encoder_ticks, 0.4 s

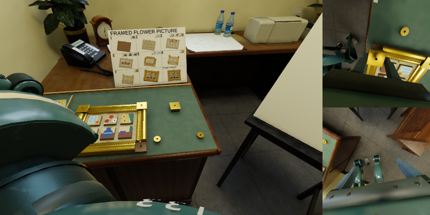R joints 115 50 -92 117 -68 98 -112, 373 -185 1047, 0 0 -100, 0 -100 0, 110. L joints 60 132 -92 131 89 -59 130, 136 497 845, -1 0 -100, 75 66 -1, 47. Torso joints 340. Base. Head 37 43. Camera 95 50 1273, 58 44 -68, 61 -80 0
3362,2614,996,3374,1279,3160,774,110,2729,3549,999,3539,3063,1381,3533,47,340,0,0,2048,2472,2537

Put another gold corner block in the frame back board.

3362,2614,996,3374,1279,3160,773,110,2728,3551,994,3537,3061,1385,3529,37,340,0,0,2048,2470,2537
